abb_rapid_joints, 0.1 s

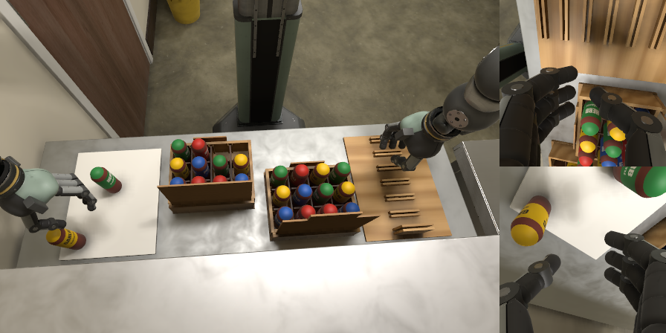R joints 89 57 -113 63 -60 20 -35, 585 -500 163, 10 19 -98, -70 71 6, 49, tips 0 -34 145, 23 32 146, 0 32 146, -23 32 146. L joints 96 36 -118 95 -69 10 -34, 500 229 171, -15 0 -99, 99 -2 -15, 15, tips 0 17 145, 23 -15 146, 0 -15 146, -23 -15 146. Torso joints 919. Base. Camera 767 -141 769, -39 4 -92, 8 100 1
T_ROB_R: MoveAbsJ [88.8,57.5,-113.1,62.6,-60.3,20.0,-35.1], vmax, fine, tool0;
T_ROB_R: g_MoveTo 48.7;
T_ROB_R: Set_thumb [0.0,-33.9,144.9];
T_ROB_R: Set_index [23.0,31.7,146.3];
T_ROB_R: Set_middle [0.0,32.4,146.5];
T_ROB_R: Set_ring [-23.0,31.7,146.4];
T_ROB_L: MoveAbsJ [95.6,36.2,-118.3,94.8,-69.5,9.8,-33.8], vmax, fine, tool0;
T_ROB_L: g_MoveTo 14.6;
T_ROB_L: Set_thumb [0.0,16.9,144.7];
T_ROB_L: Set_index [23.0,-14.6,146.1];
T_ROB_L: Set_middle [0.0,-15.4,146.4];
T_ROB_L: Set_ring [-23.0,-15.3,146.2];
Set_torso [919.4];
Set_base [0.0,0.0,0.0];

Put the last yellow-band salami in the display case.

T_ROB_R: MoveAbsJ [86.4,50.9,-115.2,46.3,-60.5,27.6,-41.9], vmax, fine, tool0;
T_ROB_R: Set_thumb [0.0,-33.9,145.0];
T_ROB_R: Set_index [23.0,31.6,146.3];
T_ROB_R: Set_middle [0.0,32.9,146.2];
T_ROB_R: Set_ring [-23.0,31.8,146.4];
T_ROB_L: MoveAbsJ [95.3,36.1,-118.4,94.6,-69.2,9.6,-33.9], vmax, fine, tool0;
T_ROB_L: g_MoveTo 15.0;
T_ROB_L: Set_thumb [0.0,16.6,144.6];
T_ROB_L: Set_index [23.0,-14.5,146.2];
T_ROB_L: Set_middle [0.0,-15.5,146.4];
T_ROB_L: Set_ring [-23.0,-15.4,146.1];
Set_torso [923.3];
Set_base [-0.1,-0.1,0.0];
